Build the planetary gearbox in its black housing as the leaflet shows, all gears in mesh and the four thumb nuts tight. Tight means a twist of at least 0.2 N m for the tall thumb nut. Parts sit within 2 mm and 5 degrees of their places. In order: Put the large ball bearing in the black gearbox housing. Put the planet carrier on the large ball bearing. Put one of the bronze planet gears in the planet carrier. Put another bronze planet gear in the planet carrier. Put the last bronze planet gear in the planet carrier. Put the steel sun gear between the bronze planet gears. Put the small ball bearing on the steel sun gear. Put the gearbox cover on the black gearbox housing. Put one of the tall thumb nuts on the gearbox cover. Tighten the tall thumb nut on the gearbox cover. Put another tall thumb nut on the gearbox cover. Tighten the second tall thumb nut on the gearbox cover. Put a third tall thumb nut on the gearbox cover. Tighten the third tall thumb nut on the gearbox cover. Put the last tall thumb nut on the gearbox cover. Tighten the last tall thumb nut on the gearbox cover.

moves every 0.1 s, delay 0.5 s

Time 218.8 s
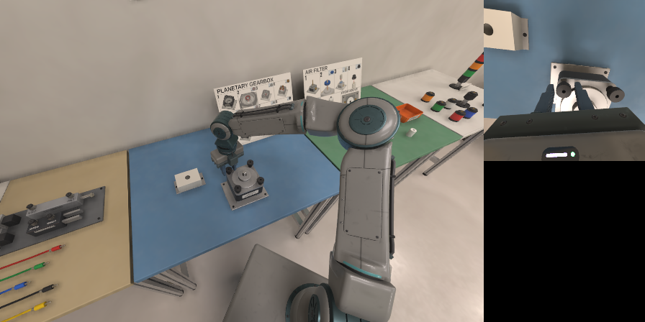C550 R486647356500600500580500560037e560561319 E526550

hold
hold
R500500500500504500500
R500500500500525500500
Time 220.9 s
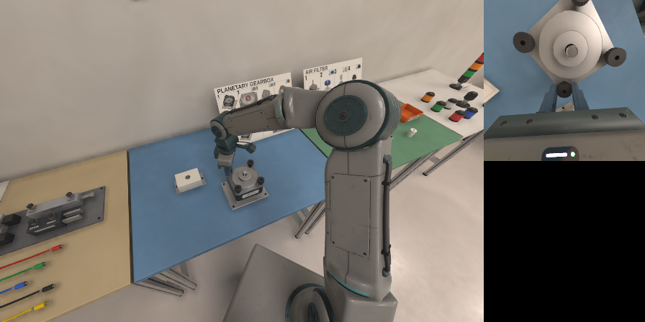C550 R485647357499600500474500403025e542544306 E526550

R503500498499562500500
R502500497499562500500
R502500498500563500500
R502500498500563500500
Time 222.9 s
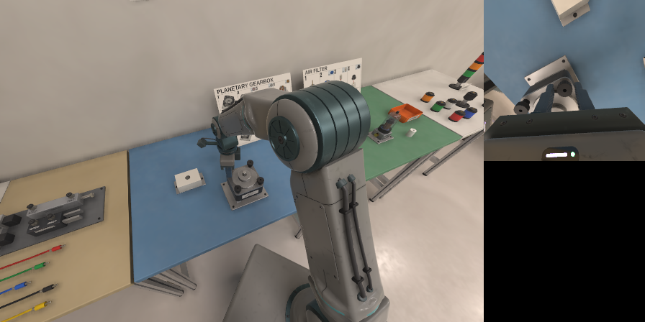C550 R485648357500600500500500600038e521539293 E526550

R514452475
R516455471
R514466475
R510478482
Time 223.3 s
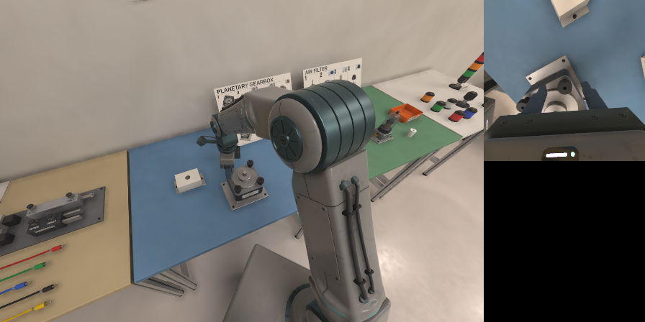C550 R486643356500600500500500600080e523536289 E526550

R505490492
hold
R500500500
hold
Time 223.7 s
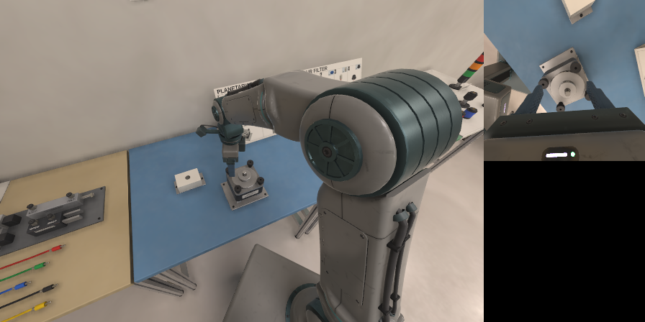C550 R490626348499600500500500600080e528529278 E526550

hold
hold
hold
hold
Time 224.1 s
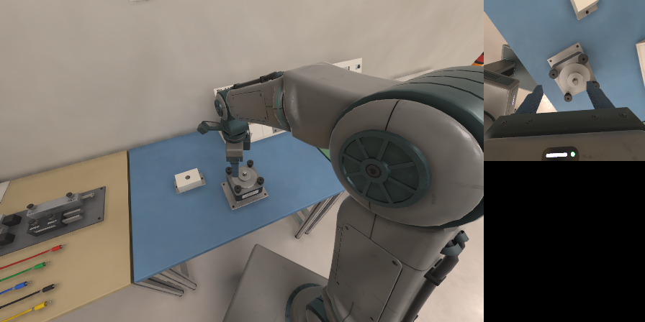C550 R493620343500600500500500600080e531526272 E526550

hold
hold
hold
hold
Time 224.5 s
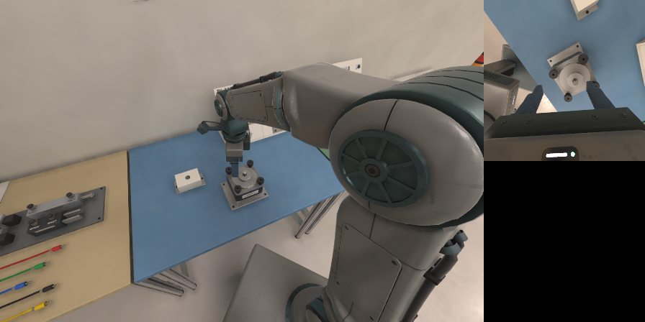C550 R493620343500600500500500600080e531526272 E526550

hold
hold
hold
hold
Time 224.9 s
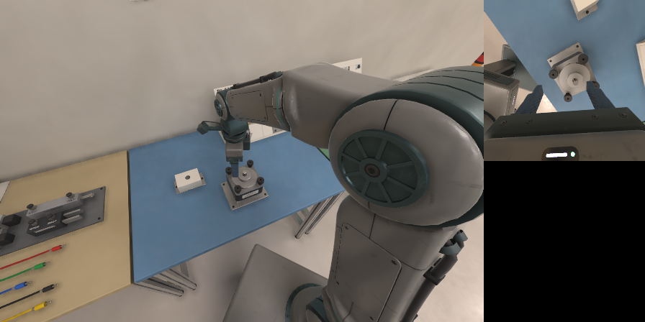C550 R493620343500600500500500600080e531526272 E526550

done
